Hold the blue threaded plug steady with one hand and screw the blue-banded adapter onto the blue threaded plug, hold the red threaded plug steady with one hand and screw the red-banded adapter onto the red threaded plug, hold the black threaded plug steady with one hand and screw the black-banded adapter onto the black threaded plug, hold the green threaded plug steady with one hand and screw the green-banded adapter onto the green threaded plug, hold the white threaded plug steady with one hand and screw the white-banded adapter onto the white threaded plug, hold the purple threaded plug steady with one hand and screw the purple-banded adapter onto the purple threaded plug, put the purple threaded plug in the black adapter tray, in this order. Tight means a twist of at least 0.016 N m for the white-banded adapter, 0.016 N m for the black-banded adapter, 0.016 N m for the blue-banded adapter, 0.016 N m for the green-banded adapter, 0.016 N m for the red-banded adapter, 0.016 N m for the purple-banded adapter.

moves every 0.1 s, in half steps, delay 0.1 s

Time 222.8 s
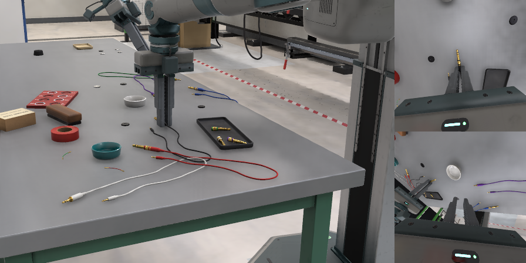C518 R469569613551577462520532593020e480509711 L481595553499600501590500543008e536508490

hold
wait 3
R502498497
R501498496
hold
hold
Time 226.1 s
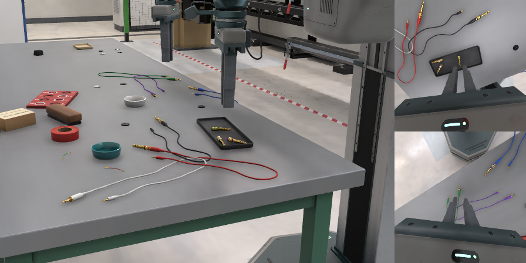C518 R477579673501600499476499403020e503509754 L517579542500600499489501599017e561500471

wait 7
L501500498
hold
hold
hold
R504504501 L503504499
R506510499 L500510500
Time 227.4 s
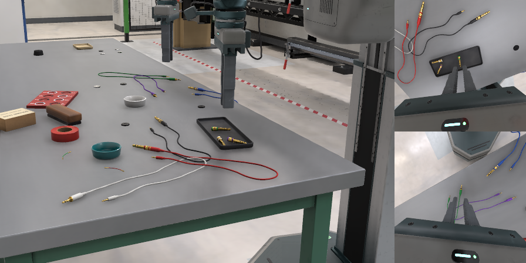C518 R477579673500600500478500402020e504509754 L517579542500600499489501599017e561500471

R510522499 L497520498
R511534498 L494530498502502501500
R513546499 L495542497
R511552498 L495550497
R511554498500502500500 L497550498
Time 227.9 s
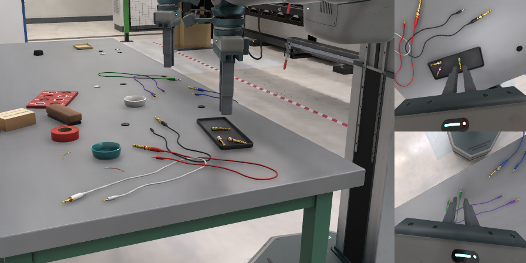C518 R478585673500600500478500402020e504511754 L516584542500600500490500600017e561503471

R507548500 L498546499
R504536501 L500534500
R503524499 L500522500
hold
hold
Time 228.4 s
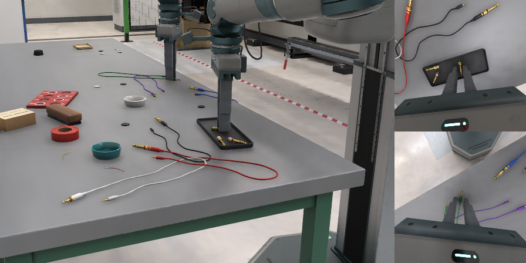C518 R479594673500600500478500403020e504516753 L515593541500600500490500600017e561509471

hold
R502498501
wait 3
R503498499500500500480 L502500501500502500484
hold
hold
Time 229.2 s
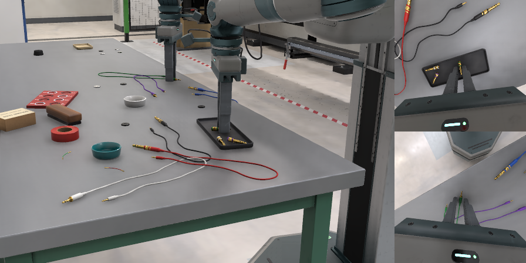C518 R479595673500600500478500403008e504516753 L515594541500600500491500600006e561509471

hold
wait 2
R500494500 L502488501
R500490500 L501472503e497482501
R500478500500502500500 L489446517e483470508
R503470499501504498500 L478428536502506501500e461456522
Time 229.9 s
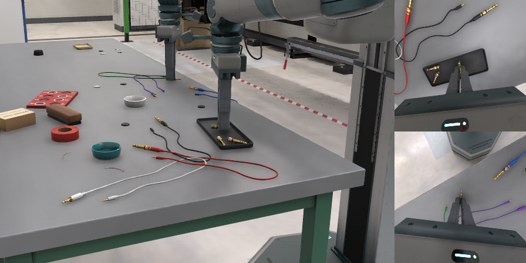C518 R479594673500600500478500403008e504516753 L515591541500600500491500600005e560508471

R499460497497514493500 L458424568499520504500
R497456493493524488500 L441428593499536509500
R492454490491540482500e496478499 L429440611497558515500
R492454487488552475500 L423448620497574519500
R491454482489562469500 L424458622493588522500
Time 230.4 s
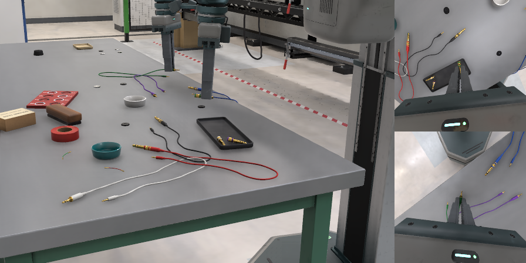C518 R478586672507600496462499407008e504513754 L504577557495600500514501599005e547500480

R491454477490566465500 L422460621491594525500e410472596
R489456476493568464500 L421464623488596526500e416468598
R488458475495566461500 L421464623485596526500
R488458475498566460500 L422462621480594527500
R486460474500564457500 L424464622477594528500
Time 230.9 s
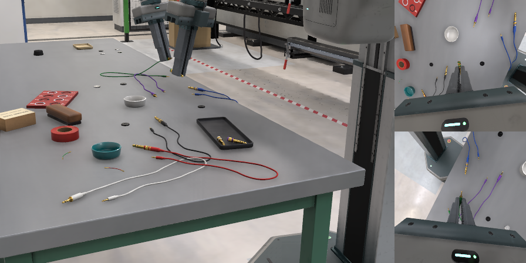C518 R475576667530593480422512439008e502510751 L485569586476597500576518562005e524492504

R486462474504562455500 L422464621474592528500
R485460471507560454500 L422462621471592526500e448460614
R485460471510558452500 L422464621468592527500
R484460470511556450500 L424464622465590527500
R484462470514554449500 L431466627463582526500
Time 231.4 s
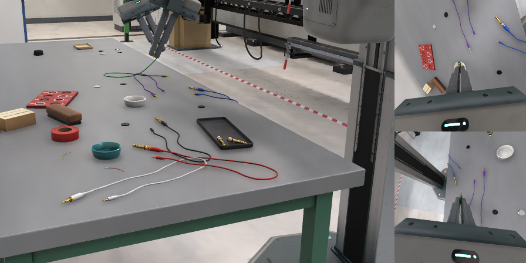C518 R472568661549581468413544478008e497511746 L468562611459591501591541496005e513484529

R484464470515552448500 L438468629466570523500
R485466471516546451500 L459476624473552518500
R488470475515540455500e473502461 L478486613482536512500
R492476480513530466500e479498470 L499494585492520509500
R496482485509520475500 L508500556
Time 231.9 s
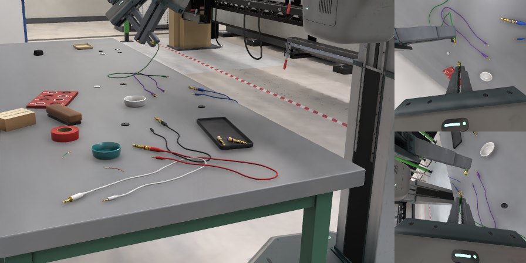C518 R468562656562567459430570509008e493512739 L459558635450587501578546456005e508480550

L511500527
R502494494 L508500510
hold
hold
hold
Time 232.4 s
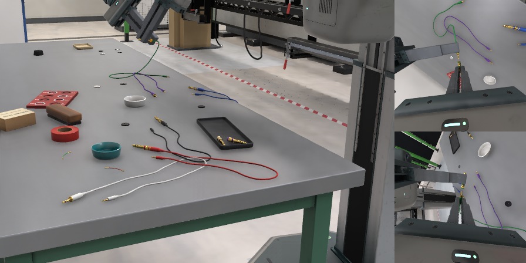C518 R468561655564563457436576516008e491511737 L459558640449586502576547454005e507480557

hold
hold
L506498502500498500500
L509498504
L511500509500498500500
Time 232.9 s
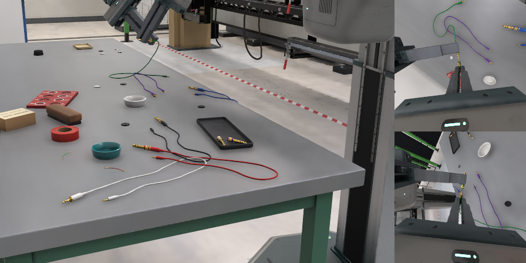C518 R468561655564563457436575516008e491511737 L460558640449586502576547455005e507480557

L511500512500498500500
L510500514
L512500515
L510500514
L510502514
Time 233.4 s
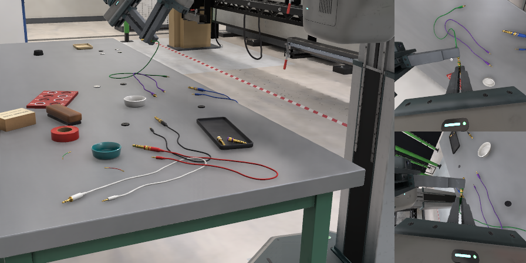C518 R468561655564563457436575515008e491511737 L461559643449586501577546456005e507480560

L509500511
L507500507
L505498503
hold
hold
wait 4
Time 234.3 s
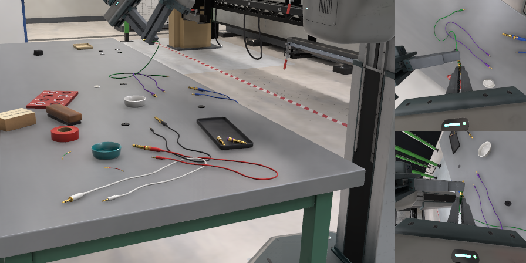C518 R468561655564563457436575515008e491511737 L462559645449586501577546456005e507481562

L504498501500502500517
hold
hold
hold
L503498499507502497500
L503498499516508491500
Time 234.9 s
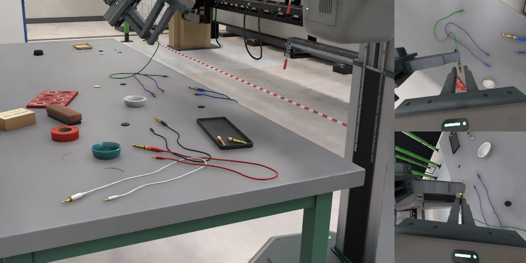C518 R468561655564563457436575516008e491511737 L462559645449586501576546455022e507481562

L504500501535520480500
L506500502555534467500
L507500504572544457500
L506498506578548451500
L504498508580544445500
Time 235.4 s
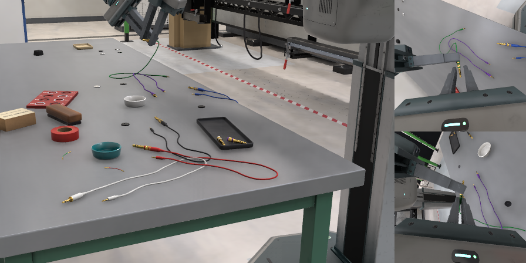C518 R468561655564563457436575516008e491511737 L463560646475587543577545455022e509497537

L503498509576538435500
L505498511570528424500
L506496509560518410500
L509496508549508401500
L511496509535494389500
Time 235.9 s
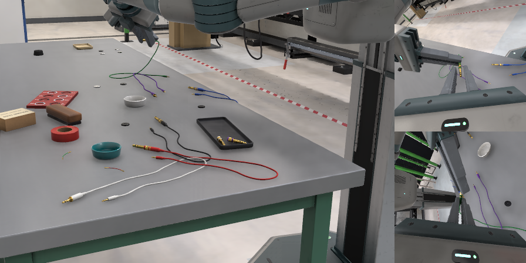C518 R468561655564563457436575516008e491511737 L463560648522559577587524456022e511523535

L510496507522482380500
L508496506502470374500
L508496503486466373500
L506496502467466375500
L504498501455470376500
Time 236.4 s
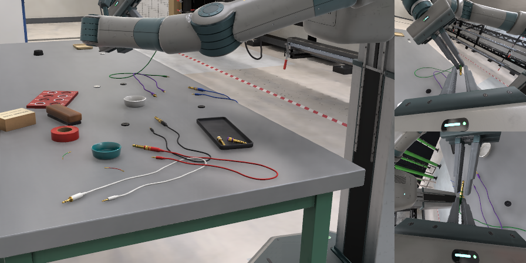C518 R468561655564563457436575516008e491511737 L465560650542519589577441476022e512538550

L503498499445472377500
L503498499440474376500
L504498498442476378500
L502498497445478384494
L502498497455482405500
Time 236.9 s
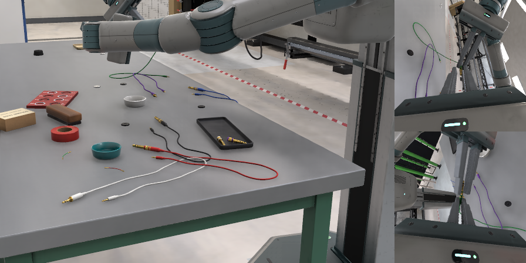C518 R468561655564563457436575516008e491511737 L465560650541517590509401514022e511536549

L504496498466488432500e492478509
L506498499482492462500
hold
hold
hold
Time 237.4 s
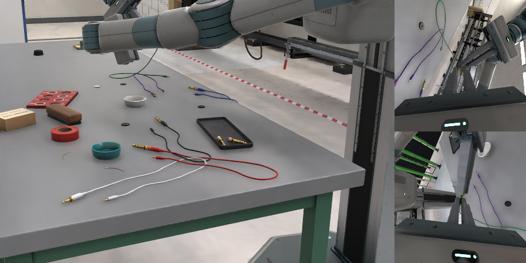C518 R468561655564563457436575516008e491511737 L465560650541516590469410531016e510532548

L503496499
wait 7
L505496496
hold
hold
hold
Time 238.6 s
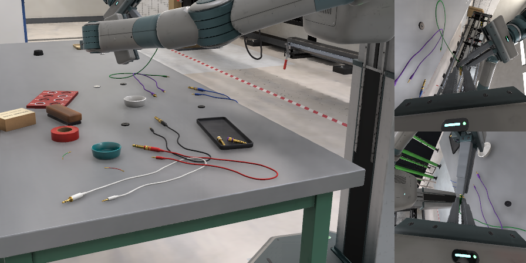C518 R468561655564563457436575516008e491511737 L465559649541516590469410531016e510532547

L504498501500500500497
hold
L504496501500500500495
hold
L504496498503502507500
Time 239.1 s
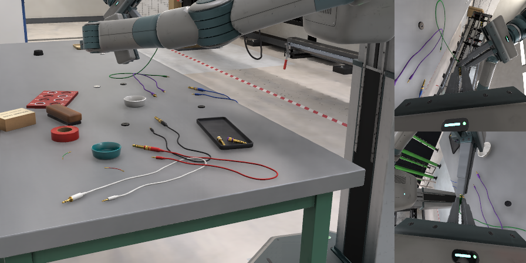C518 R468561655564563457436575516008e491511737 L465559650541516590469410531009e510532548

L504496498518508541500
L504498498537516582500
L504498498553522612500
L504498498560524624500
L504498498562524627500
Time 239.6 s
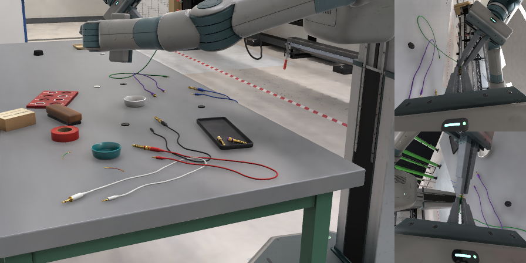C518 R468561655564563456436575515008e491511737 L465559650541517589515402512009e511534548

L504498498562524627500
L504498498562524627500
L504498498560524626500
L503498499560524626500e505516518
L503498499562524627500
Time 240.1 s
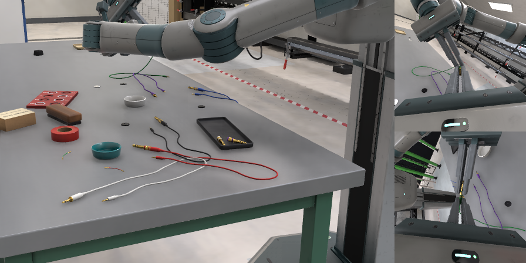C518 R468561655564563457436575516008e491511737 L465559650541517590588467466009e513541550

L504498498562524627500
L504498498561524629500
L504498498561524629500
L503498499561524629500
L503498499560524626500
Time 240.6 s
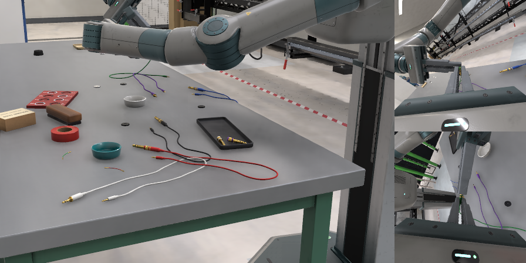C518 R468561655564563457436575516008e491511737 L465559650541517590571556457009e514545552

L503498499558522620500
L504498498541516587500
hold
hold
hold
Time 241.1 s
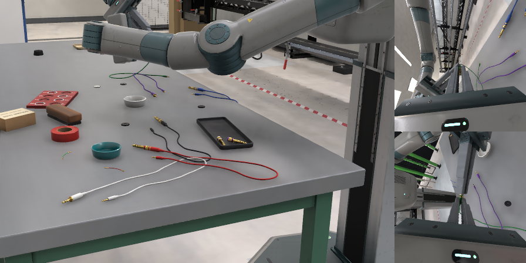C518 R468561655564563457436575516008e491511737 L465559650541517590514596476009e515548554

hold
L503496499482492459506
L501496498460484419500
L501496498445478384500
L504496498441476375500
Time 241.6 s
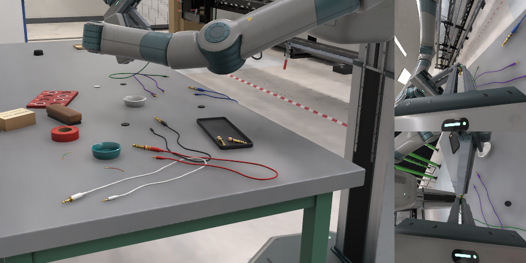C518 R468561655564563457436575516008e491511737 L464559650541517590548580463015e515546554

L504498498440476374500e490474493
L504498498440476374500
L504498498440476374500
L504498498441476372500
L504498498441476372500
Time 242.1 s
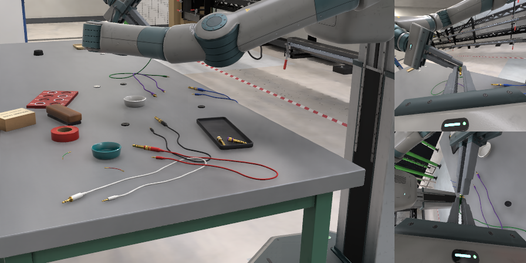C518 R468561655564563457436575516008e491511737 L465559650541517590591501458015e514543551

L504496498439476371500
L504498498438476373500
L504498498438476373500
L504498498440476374500e488466499
L504498498440476374500
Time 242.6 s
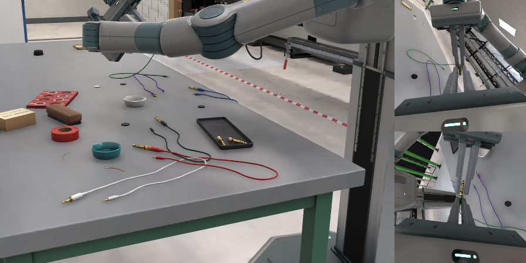C518 R468561655564563457436575516008e491511737 L465559650542517589544410496015e512537549

L501496498440476374500
L503498499440476374500
L503498499440476374500
L504498498438476373500
L504496498438476373500
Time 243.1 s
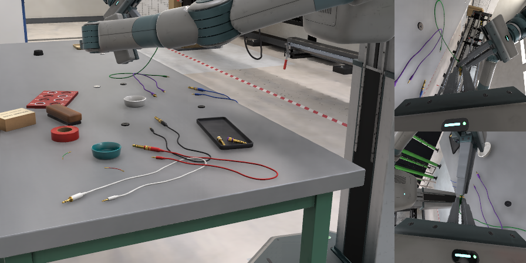C518 R468561655564563457436575516008e491511737 L464559650542516589453419536015e510531548

L504496498438476373500
L504496498440476374500
L504498498440476374500
L504498498440476374500
L504498498440476374500
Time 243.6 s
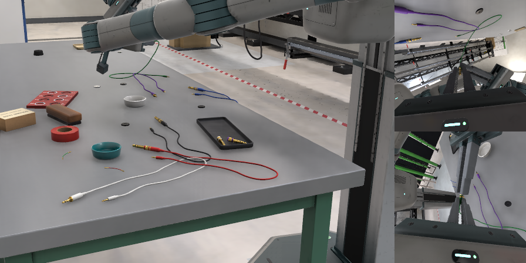C518 R468561655564563457436575516008e491511737 L464559649541516590409498542015e509526548

L503498499440476374500
L503496499440476374500
L504498501439476371500e490472522
L504496498444478379500
L504498498459484413500
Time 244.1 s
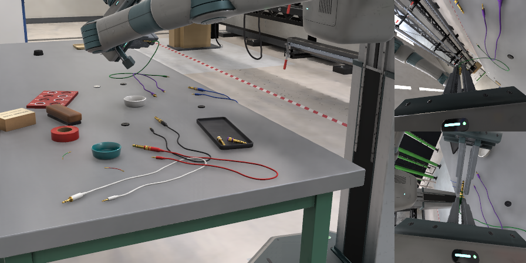C518 R468561655564563457436575516008e491511737 L464559650541516590447584509015e507520549

L504496498
L506498499493498486500
hold
hold
hold
L504498498500500500494
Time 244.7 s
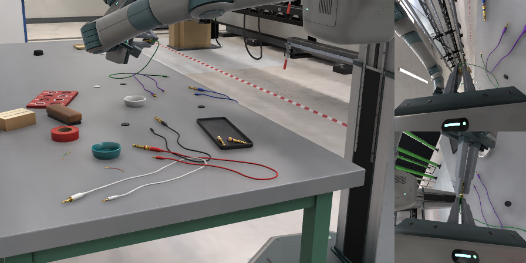C518 R468561655564563457436575516008e491511737 L465559650541516590474596494015e507517550

hold
hold
hold
L503498499511504524500
L503496499530512563500
L504496498547518599500
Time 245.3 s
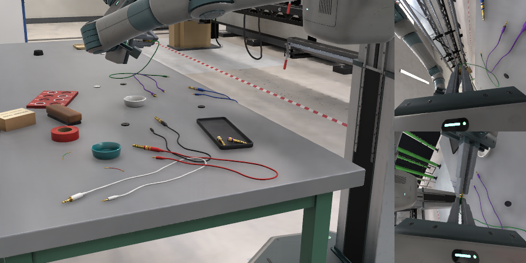C518 R468561655564563457436575516008e491511737 L465559650541517590468595497009e507517550

L504498498558522620500
L504498498560524626500
L504498498562524627500
L504498498560524626500
L504498498560524626500e504526508
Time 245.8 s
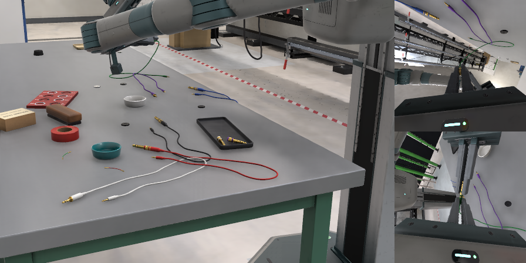C518 R468561655564563457436575516008e491511737 L465559650542517589410521538009e508525548

L504498498562524627500
L504498498562524627500
L503498499562524627500
L501498498562522627500
L503496499562524627500
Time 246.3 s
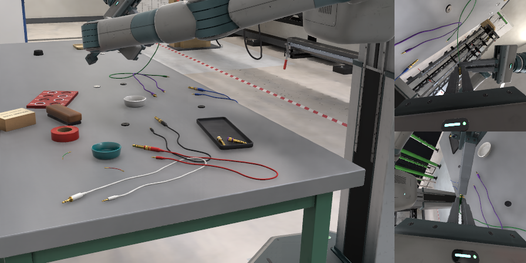C518 R468561655564563456436575516008e491511737 L465559650542517589437435542009e509529548

L504498498562524627500
L504498498562524627500
L504498498562524627500
L504498498562524627500
L504498498562524627500
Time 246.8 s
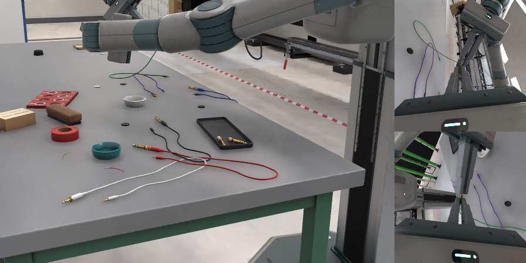C518 R468561655564563457436575516008e491511737 L465559650542517589534406502009e512536549

L503496499560524626500
L504498498560524626500
L503496499562524627500e506516516
L504498498562524627500
L504496498562524627500
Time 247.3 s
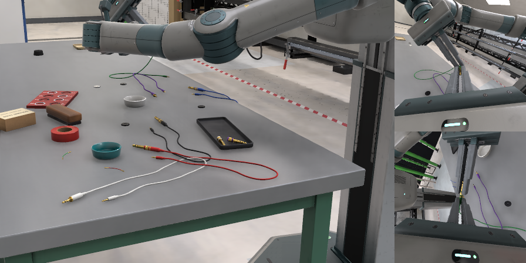C518 R468561655564563456436575516008e491511737 L465559650541517589590478463009e513541550

L504498498562524627500
L504498498562524627500
L503498499562524627500
L503498499560524626500
L504496498560524626500
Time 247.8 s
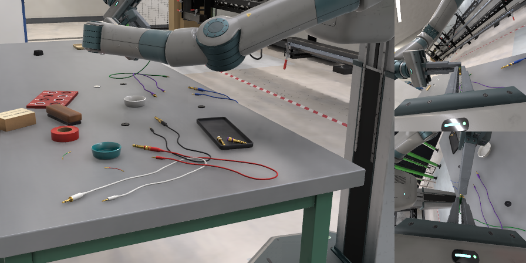C518 R468561655564563457436575516008e491511737 L465559650541516590557572461009e515546553

L502496497550520605500
L504498498532512567500
hold
hold
hold
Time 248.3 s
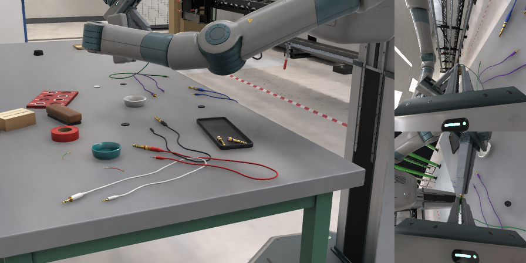C518 R468561655564563457436575516008e491511737 L465559650541516590513596477009e516548555

hold
L502496497480492458506
L502496497460484419500
L502496497445478384500
L503496499441478375500
L504498498440476374500e488472492
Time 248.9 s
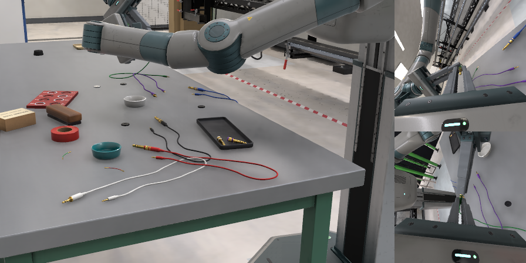C518 R468561655564563457436575516008e491511737 L464559649541517590548580464015e515547553

L503498499440476374500
L504498498438476373500
L506498499439476371500
L504498498441476372500
L504498498440476374500
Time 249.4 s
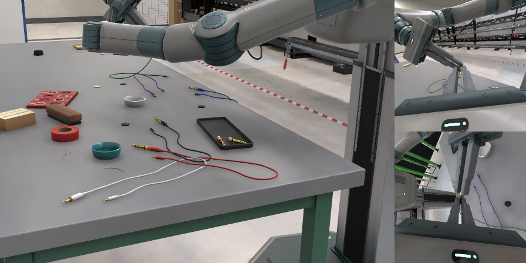C518 R468561655564563457436575516008e491511737 L465559650541517589591490460015e513542551

L504498498440476374500
L504496498438476373500
L504496498438476373500
L504498498440476374500
L504498498440476374500
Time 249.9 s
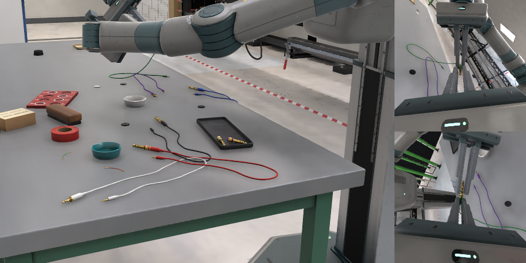C518 R468561655564563457436575516008e491511737 L465559650542517589535406501015e511536549

L503498499440474374500e489470502
L503496499438476373500
L504496498438476373500
L504498498440476374500
L504498498440476374500
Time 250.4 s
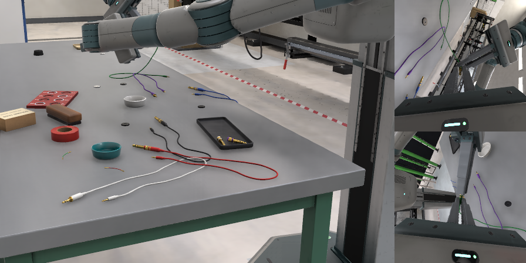C518 R468561655564563457436575516008e491511737 L465559650542517589445426539015e510530548

L504498498440476374500
L504496498438476373500
L503498499438476373500
L503496499440476374500
L503498499440476374500e490470519
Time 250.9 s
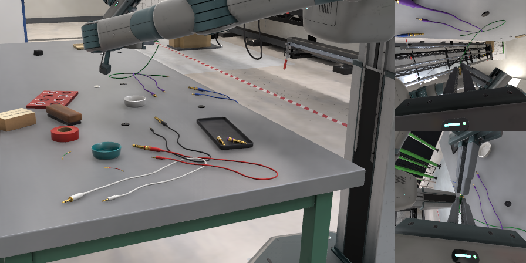C518 R468561655564563457436575516008e491511737 L464559650541517590410519538015e508524548

L504496498440476374500
L504498498440476374500
L504496498444478379500
L504498498459484413500
hold
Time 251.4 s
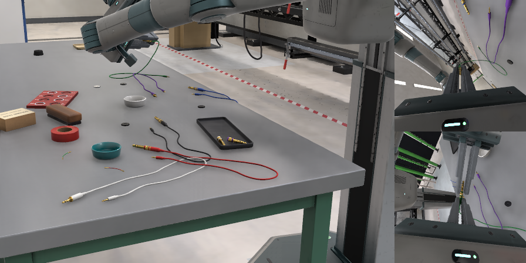C518 R468561655564563457436575516008e491511737 L464559650541517590454589505015e507518549

hold
hold
L506498499500500500500
hold
hold
hold
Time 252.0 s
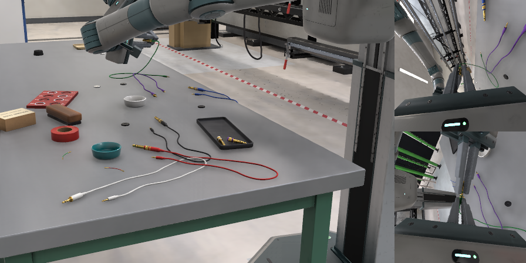C518 R468561655564563457436575516008e491511737 L465559650541516590474596494015e507517550

L504496498500500500494
hold
hold
L503498499500500500497
L503498499511504524500
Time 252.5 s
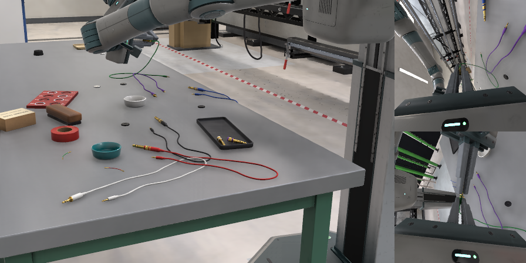C518 R468561655564563456436575515008e491511737 L465559650541517590474596494008e507517550

L503498499530512563500
L504498498547518599500
L504498498558522620500
L504498498560524626500
L504498498562524627500
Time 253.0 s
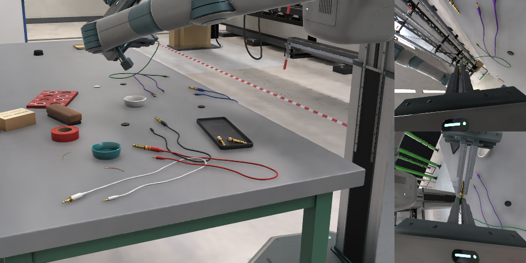C518 R468561655564563456436575516008e491511737 L465559650541517590428566521008e508521549

L504498498560524626500e504528508
L504498498560524626500
L504496498561524629500
L504496498562524627500
L504498498562524627500
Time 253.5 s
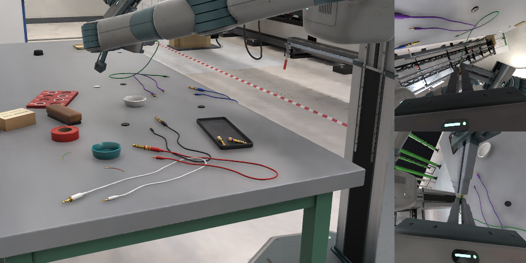C518 R468561655564563456436575516008e491511737 L465559650541517589420461545008e509528548

L504498498560524626500
L503498499562524627500
L504498498562524627500
L503498499562524627500
L504498498562524627500
